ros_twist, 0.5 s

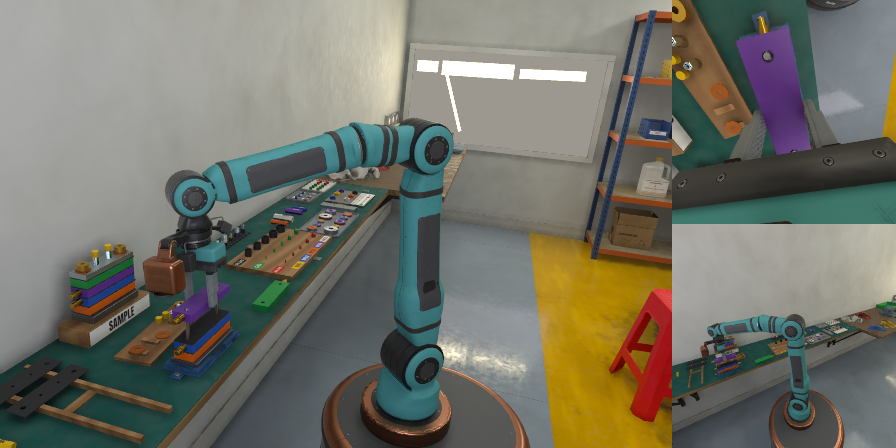R 594 232 931, -8 4 -100, -91 40 9, 44. Base. Camera 435 1218 1442, -11 -94 -32, -99 9 6

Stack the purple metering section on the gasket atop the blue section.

twist: {linear: {x: 0.000, y: 0.000, z: -0.083}, angular: {x: 0.00, y: 0.00, z: 0.00}}
gripper: {position: 0.035}
cmd_vel: {linear: {x: 0.000, y: 0.000}, angular: {z: 0.000}}
